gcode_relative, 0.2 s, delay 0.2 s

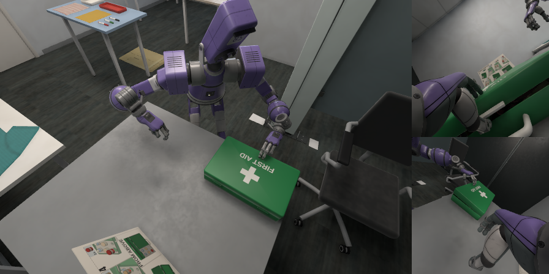R 339 -303 944, 0 0 -100, 59 81 0, 59, tips 15 10 124, 23 83 125, 6 84 125, -10 41 66. L 463 205 828, 50 -45 -74, -55 49 -67, 59, tips 15 -11 124, 24 -85 126, 6 -85 125, -10 -40 66. Base. Camera 928 -176 1648, -60 10 -79, 16 99 1

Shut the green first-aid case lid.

T1 G91 G1 X0.0 Y0.0 Z0.0 A0.0 B0.0 C0.0 S59.6
T2 G91 G1 X-4.2 Y3.4 Z4.6 A4.5 B5.1 C0.2 S59.3
T2 M100 (thumb) -0.2 1.1 0.6
